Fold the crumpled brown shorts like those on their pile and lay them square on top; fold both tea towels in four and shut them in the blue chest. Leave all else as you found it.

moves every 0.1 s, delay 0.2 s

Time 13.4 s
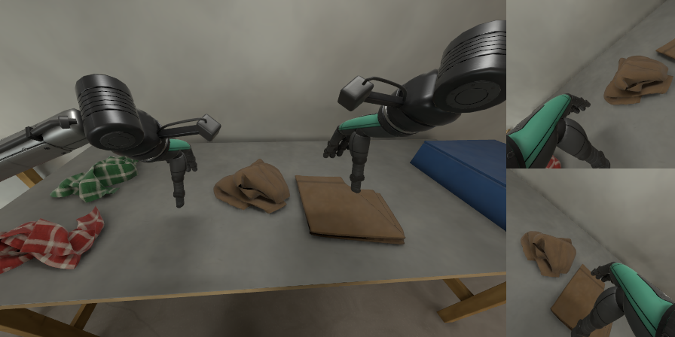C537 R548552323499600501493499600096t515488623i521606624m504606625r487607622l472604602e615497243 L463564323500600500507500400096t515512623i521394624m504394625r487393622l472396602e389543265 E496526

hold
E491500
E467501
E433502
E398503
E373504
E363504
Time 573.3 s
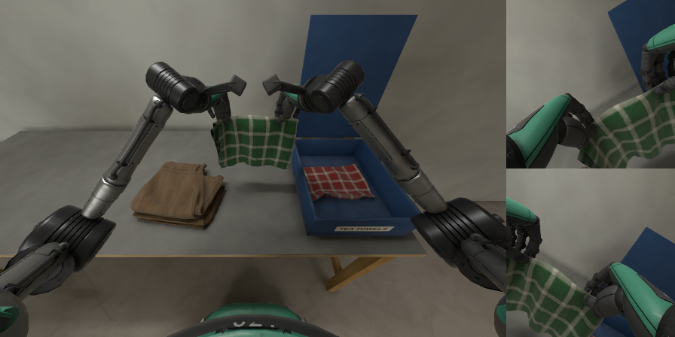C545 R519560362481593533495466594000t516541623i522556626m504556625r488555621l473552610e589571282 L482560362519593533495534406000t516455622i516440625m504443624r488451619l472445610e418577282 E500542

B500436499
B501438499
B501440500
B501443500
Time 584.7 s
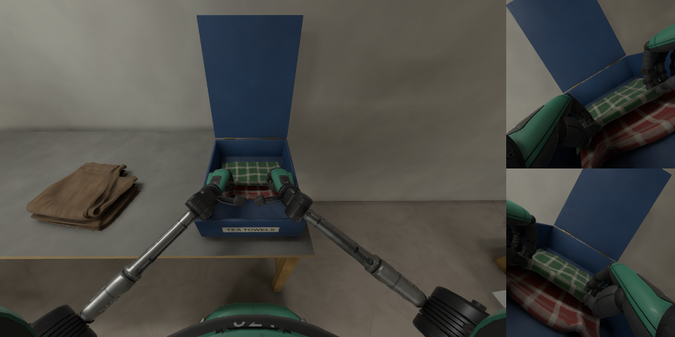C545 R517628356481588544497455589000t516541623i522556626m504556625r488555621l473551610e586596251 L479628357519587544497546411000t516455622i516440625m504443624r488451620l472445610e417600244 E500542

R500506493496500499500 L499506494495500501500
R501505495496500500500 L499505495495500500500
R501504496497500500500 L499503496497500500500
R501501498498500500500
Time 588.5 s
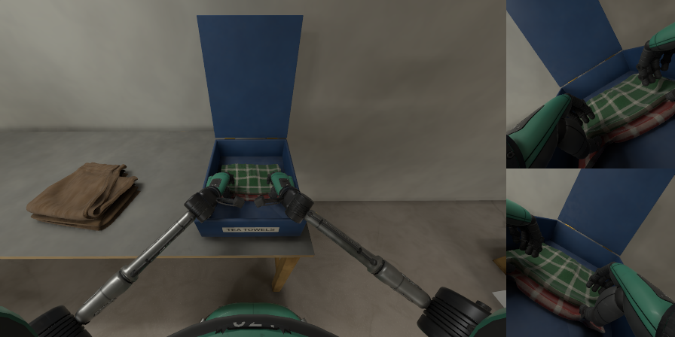C545 R517630353481591538497461592034t515523625i521571625m504571625r488572622l472574609e587596251 L478630353519590538496540408034t515478624i521429625m504429625r487428622l472426610e416599244 E500542

R500492497 L500492497
R500492497 L500492498
R500492497 L500492498
R500494498 L500493498
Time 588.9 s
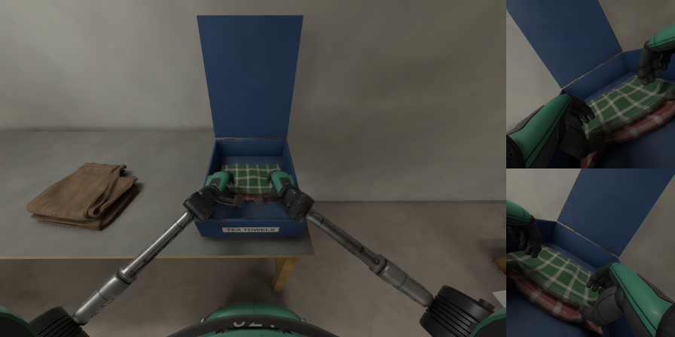C545 R517627352481591538497461592034t515523625i521571625m504571625r488572622l472574609e589595251 L478628352519590538496539408034t515478624i521429625m504429625r487428622l472426610e415599244 E500542

R500497499
hold
hold
R500490499t500499500i500501500m500501500r500501500l500501500 L500492500t500501500i500499500m500499500r500499500l501499500
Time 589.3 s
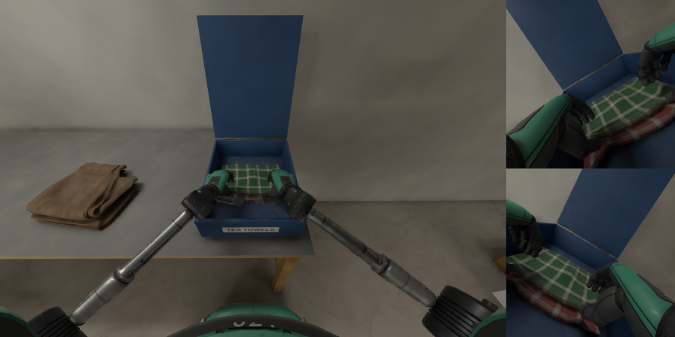C545 R517626351481591538497461592034t515523625i521571625m504571625r488572622l472574609e589595251 L478626352519590538496539408034t515478624i521429625m504429625r487428622l472426610e414599244 E500542

R500479499501500500500 L500483500
R500466499 L500472499e494495508
R500458499501500500500t500497500i500502500m500502500r500502500l500503500 L500467499501500500500t500502500i500498500m500498500r500498500l500498500e493494509
R501453500503501499500t500496500i500503500m500503500r500503500l500504500 L499462499t500502500e494494509
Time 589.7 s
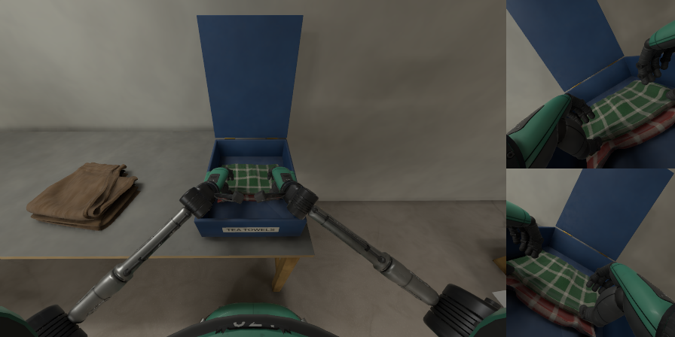C545 R517618351481590539497460592035t515522625i521572625m504572625r488572622l472574609e590594252 L478620352519590538496540408036t515479624i521428625m504428625r487427622l473425610e413598245 E500542

R503453501504501498500m500503500 L497462499502499501500e494495509
R505454504504502497500r500502500 L491464498502499502500
R507454507505502497500 L484467498503499502500
R508454509505502497500e502489518 L477471498503500502500
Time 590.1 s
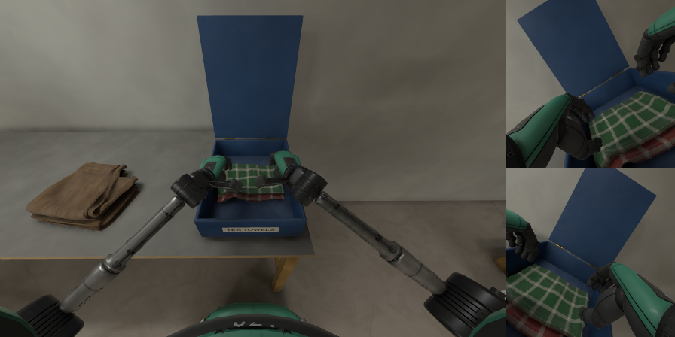C545 R518599352484589543498456590042t515518625i521575625m504575625r488575622l472578609e592591257 L477605351517590541496542409039t515480624i521426625m504426625r487425622l473424610e410595249 E500542

R510455511505502496500e502487519 L473475498502500502500
R510456513505503496500e500487520 L469478498502499502500
R508457513505502497500t500498500i500502500m500502500r500502500l500502500 L467481498503499502500
R506456513505502498500 L466487498503500502500
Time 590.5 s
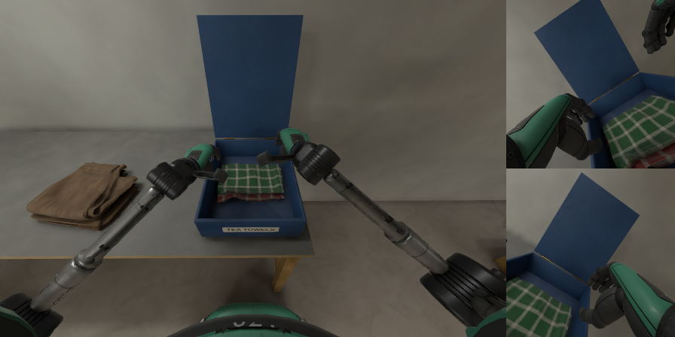C545 R522581357490586550498450586042t515518625i521575625m504575625r488576622l472578609e592586265 L466594350515589544496545411039t515480624i521426625m504426625r487425622l473424610e402590248 E500542

R506456515505501498500 L464491498503501503500
R505456516504501498500 L462495497502501503500
R505457518504501499500 L462496497502501503500
R504457519504501499500 L463497497502501502500
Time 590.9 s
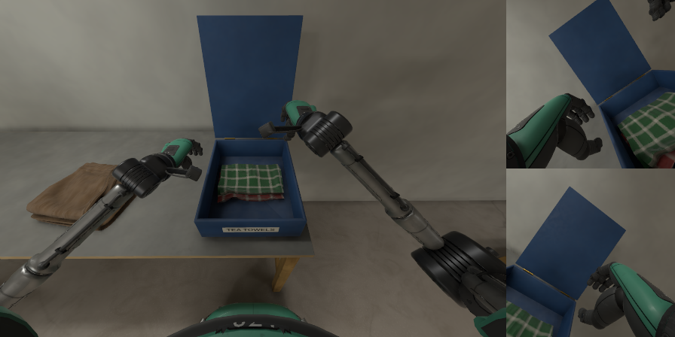C545 R525563363493583555498444583046t515516624i521577625m504577625r488578622l472580609e589581273 L451590349512587547494548413039t515480624i521426625m504426625r487425622l473424610e391582241 E500542

R504459521504501499500e493480523 L463497497502502502500
R504459522504501499500e493478522 L462498497502502502500
R504459523505501499500 L462498497502501503500
R503460524505501499500 L463498497502501502500
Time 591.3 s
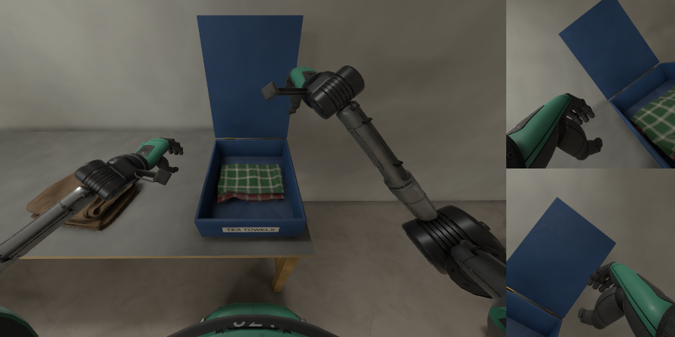C545 R526546371495580560499440580046t515516624i521577625m504577625r488578622l472580609e586573283 L436589348510586550490551414039t515480624i521426625m504426625r487425622l473424610e382571233 E500542

R503461525504501499500 L464499497502501502500
R502462526504501499500 L470499498502501502500
R502462528505501499500 L478500499
R501464530504501499500 L489500500
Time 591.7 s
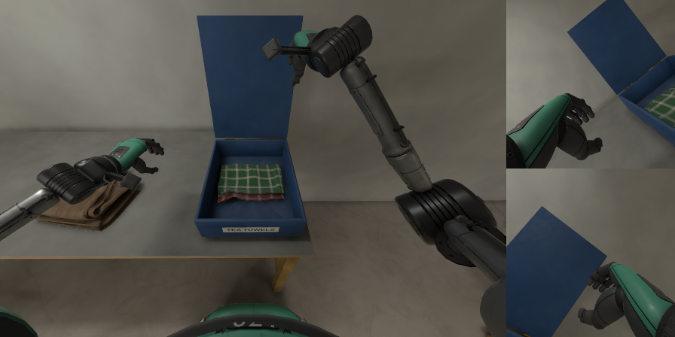C545 R528530382497577564499436577046t515516624i521577625m504577625r488578622l472580609e581564291 L422588347509585552487553416039t515480624i521426625m504426625r487425622l473424610e377561225 E500542

R501465531503501499500 L496500500
R501467533503500500500
R501468534
R500470536502500500500
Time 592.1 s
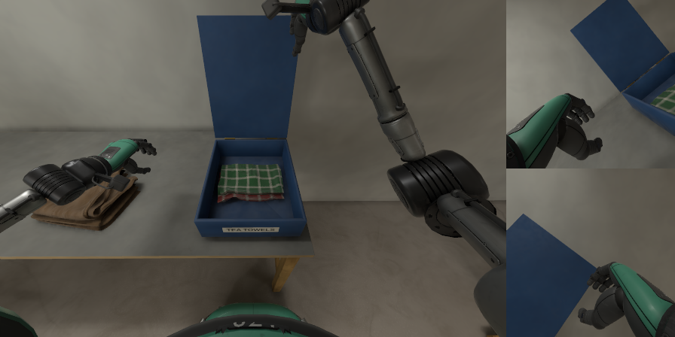C545 R528515394499574567499433574046t515516624i521577625m504577625r488578622l472580609e574553297 L419588347508585553487553416039t515480624i521426625m504426625r487425622l473424610e377560224 E500542

R500472536503500500500
R500478531
R500484522
R500492512
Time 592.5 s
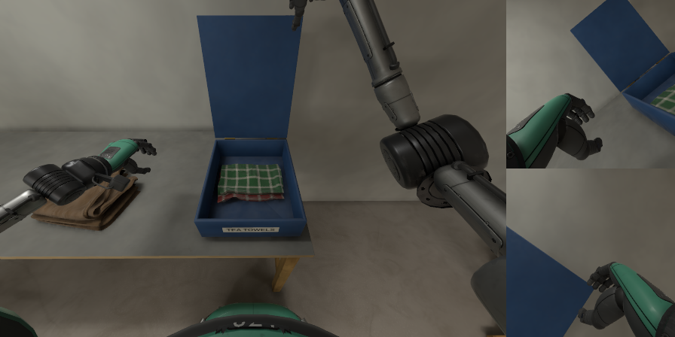C545 R528504408499573569498431573046t515516624i521577625m504577625r488578622l472580609e566540302 L419588347508585552487553416039t515480624i521426625m504426625r487425622l473424610e377560224 E500542

hold
hold
hold
hold
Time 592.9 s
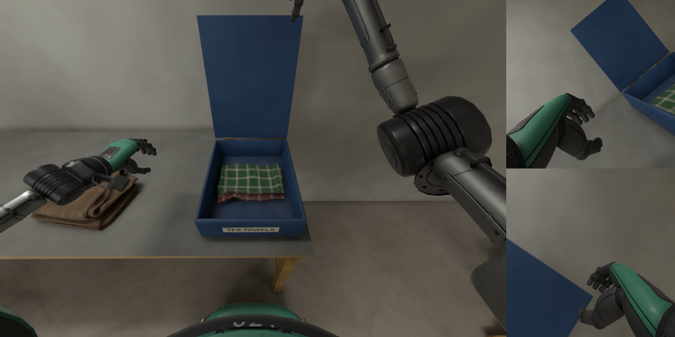C545 R528502411499572569498431572046t515516624i521577625m504577625r488578622l472580609e564536302 L419588347508585553487553416039t515480624i521426625m504426625r487425622l473424610e377560224 E500542

hold
R500499504t500499500i500501500m500501500r500501500l500501500
R500500509
R500501514
R499503518i500501500
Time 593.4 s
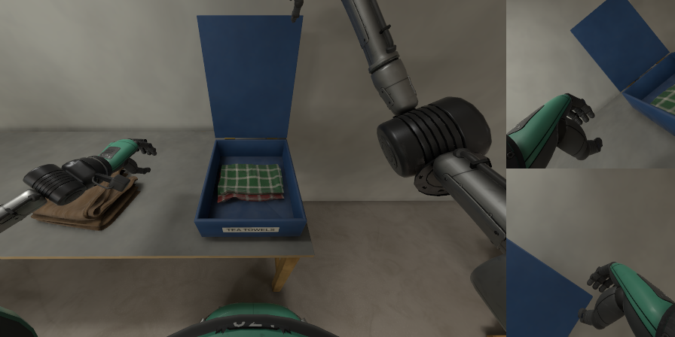C545 R528502412499572569499431572047t515516624i521577625m504578625r488578622l472580609e563535302 L419588347508585553487553416039t515480624i521426625m504426625r487425622l473424610e377560224 E500542

R499503520
R499504520
R499505519
R499508518
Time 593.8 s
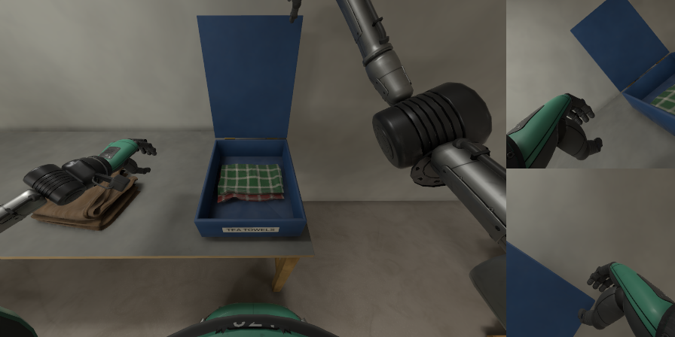C545 R528503420499572569499431572048t515516624i521578625m504578625r488579622l472581609e558530302 L419588347508585552487553416039t515480624i521426625m504426625r487425622l473424610e377560224 E500542

R500511517
R500514514
R500516510
R500518507
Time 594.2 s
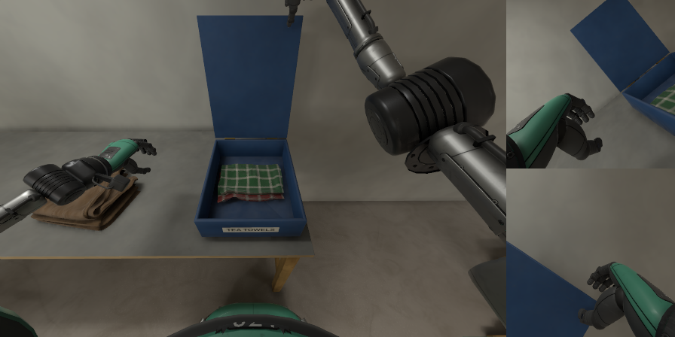C545 R528507427499572569499431572048t515516624i521578625m504578625r488579622l472581609e552523302 L419588347508585552487553416039t515480624i521426625m504426625r487425622l473424610e377560224 E500542

R500515504
R500512502
R500506500
hold
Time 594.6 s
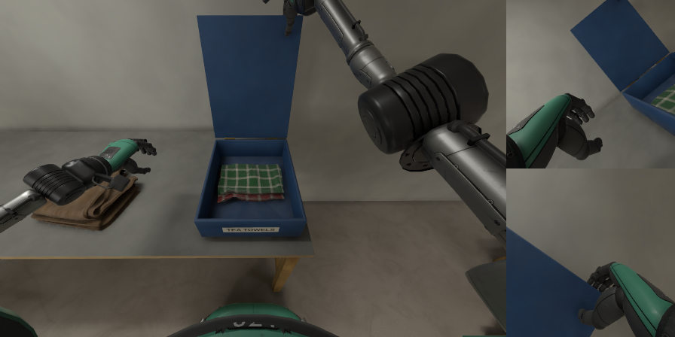C545 R528513430499572569499431572048t515516624i521578625m504578625r488579622l472581609e551526302 L419588347508585552487553416039t515480624i521426625m504426625r487425622l473424610e377560224 E500542

hold
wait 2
B499500500
B497500500
B495500500
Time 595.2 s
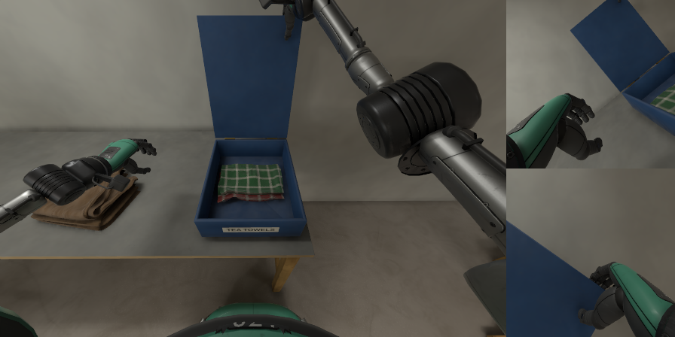C545 R528514430499572569499431572048t515516624i521578625m504578625r488579622l472581609e551527302 L419588347508585552487553416039t515480624i521426625m504426625r487425622l473424610e377560224 E500542

B493500500
B492500500
Rl501499500 L500499499 B491500500
Rl501498500 B490500500
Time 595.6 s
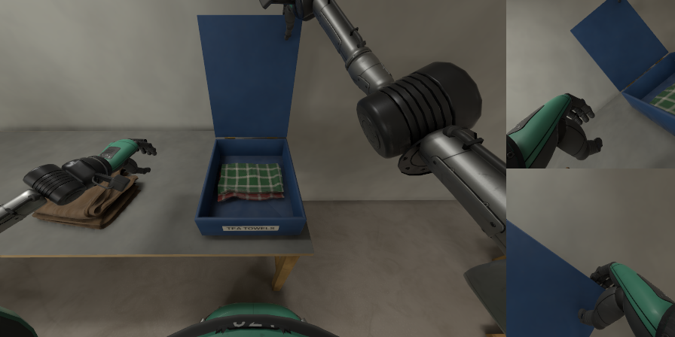C545 R528514430499572569499431572048t515516624i521579625m504578625r488579622l472582609e551526301 L419588347508585552487553416039t515480624i521426625m504426625r487425622l473424610e377560223 E500542

B490500500
Ri500498500 B489500500
Rl500497501 B489500500
B489500500
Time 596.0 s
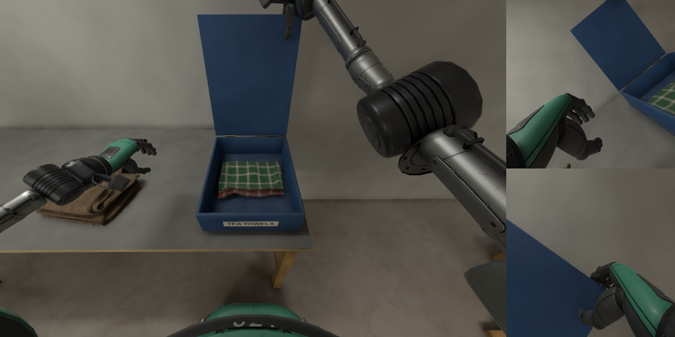C545 R528514430499572570498430572049t515516624i521580625m504578625r488579622l473582609e551526302 L419588347508585553487553416039t515480624i521426625m504426625r487425622l473424610e377560223 E500542

Rl501496501 B490500500
Ri500497501 B490500500
Rl501496500 B491500500
Rl501495500 B493500500
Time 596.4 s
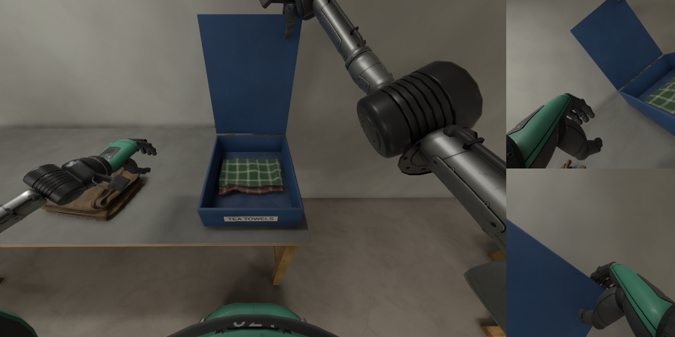C545 R528514430499572570498430572049t515516624i521580625m504578625r488579622l472583609e551526302 L419588347508585553487553416039t515480624i521426625m504426625r487425622l473424610e377560224 E500542

Ri500496500 B494500500
Ri500497499 B495500500
hold
Rl500495501 B498500500
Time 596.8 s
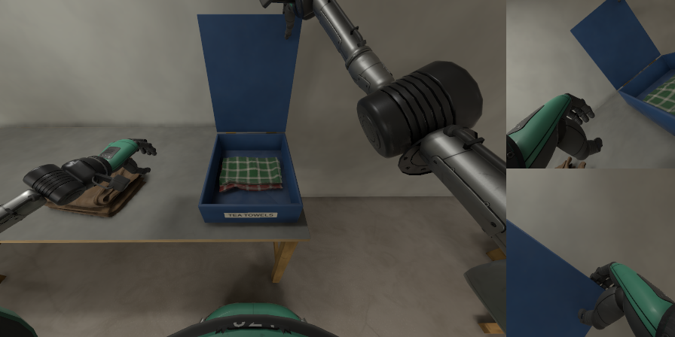C545 R528514430499572570498430571048t515516624i521578626m504578625r488579622l473582609e551526302 L419588347508585553487553416039t515480624i521426625m504426625r487425622l473424610e377560224 E500542

B490500500
B476500500
B462500500
Ri500501500 B459500500
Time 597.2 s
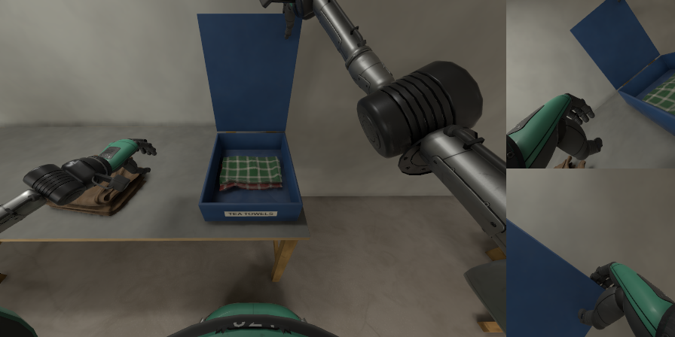C545 R528515429499572569498431572047t515516624i521577625m504578625r488579622l472581609e551526299 L419589347508585552487553416039t515480624i521426625m504426625r487425622l473424610e377560221 E500542

Ri500502500 B467500500
Rl500499500 B483500500
Rl500502499
Rl500503499
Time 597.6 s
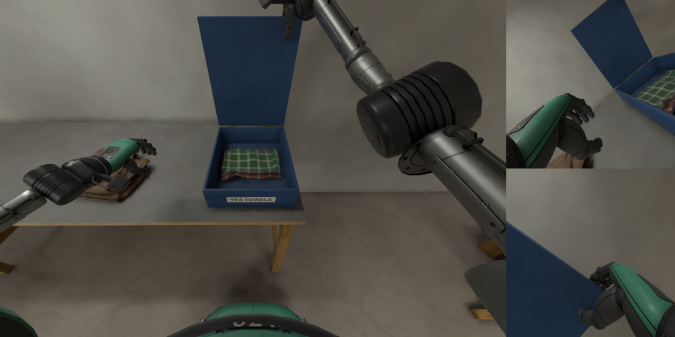C544 R527512430499571570499430571048t515516624i521578625m504578625r488579622l473577610e551527305 L419587348508584553487554417039t515480624i521426625m504426625r487425622l473424610e377561227 E500542

Rl500503500
Rl500502500
hold
hold
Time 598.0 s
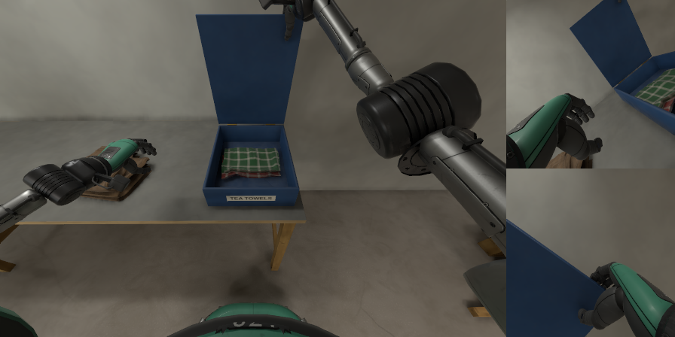C545 R528516430499573569499431572048t515516625i521578625m504578625r488579622l473580609e551526300 L419589347508585552487553416039t515480624i521426625m504426625r487425622l473424610e377560222 E500542

hold
hold
hold
hold
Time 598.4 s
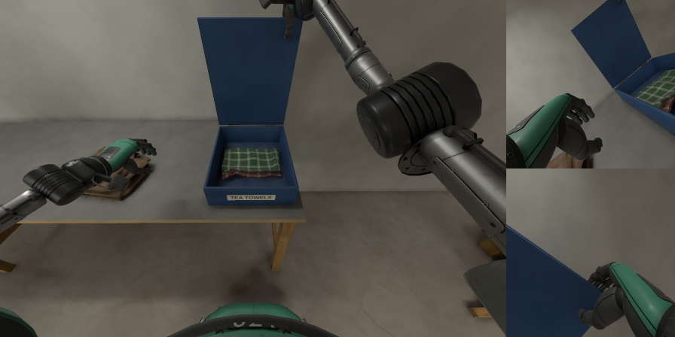C545 R528514430499572570499430572048t515516625i521578625m504578625r488579622l473581609e551527303 L419588347508585553487553416039t515480624i521426625m504426625r487425622l473424610e377560224 E500542

R500498491t500501500i500499500m500499500r500499500l500499500
R500500485501500500500
R502504478502500500500
R502507473502500500500
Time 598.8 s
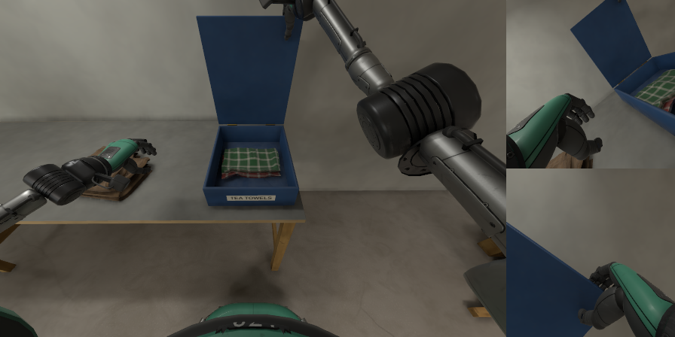C545 R527514428499572570499430572047t515516625i521578625m504578625r488579622l473580609e555532303 L419588347508585553487553416039t515480624i521426625m504426625r487425622l473424610e377560224 E500542

R502508469502500500500
R501508469502500500500
R500509469502500500500
R500510470
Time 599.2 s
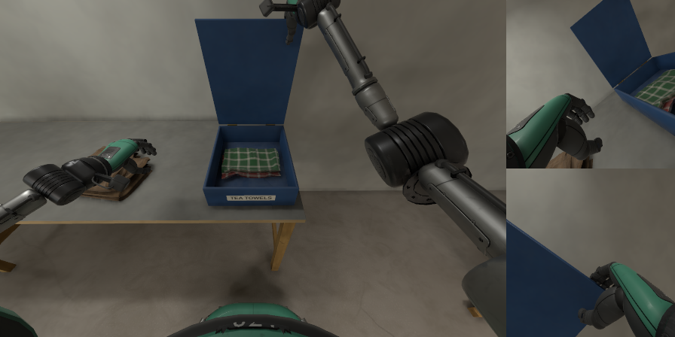C545 R528517417499570572498428570046t515516625i521577625m504577625r488578622l473580609e565547300 L419588347508585552487553416039t515480624i521426625m504426625r487425622l473424610e376560224 E500542

R501512471502500500500
R502513472r500499500l500499500e518524488
R501515472502500500500t500505500i500498500m500498500e517522487
R501515472502500500500t500501500i500499500m500499500e515521487
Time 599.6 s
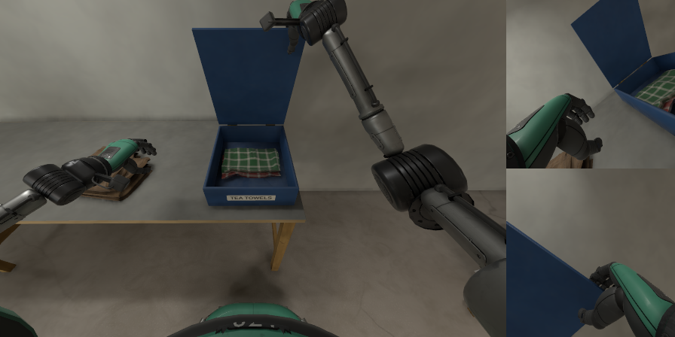C545 R528522405499567574498426567046t515516625i521577625m504577625r488578622l473580609e572558296 L419588347508585552487553416039t515480624i521426625m504426625r487425622l473424610e377560224 E500542

R501515473502500500500t501505500i500498500m500499500r500494500l500495500e514522486
R501517474502500500500t500501500i499500500r500498500l500498500e513522485
R501517475502500500500i500499500m500499500e512520484
R501518475502500500500r500502500l499502500e512519482
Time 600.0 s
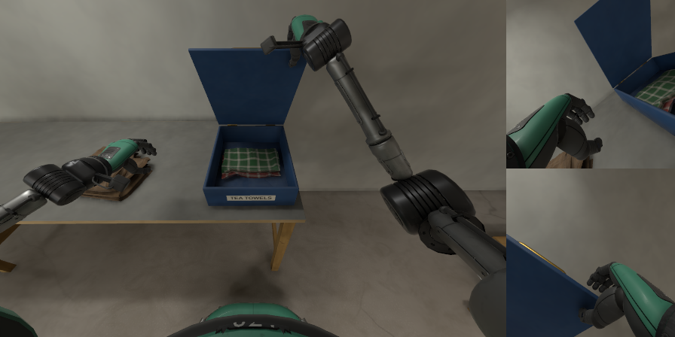C545 R528528394499565576498424565044t515517625i521576625m504576625r488575622l473577609e578567290 L419588347508585553487553416039t515480624i521426625m504426625r487425622l473424610e377560224 E500542

R501519476502500500500e511519482
R501520476503500500500r500499500l500499500e511519481
R501521477t500507499i500498500m500499500r500494500l500494500e510518481
R501521478502500500500t501511498i500496499m500498499e510517480
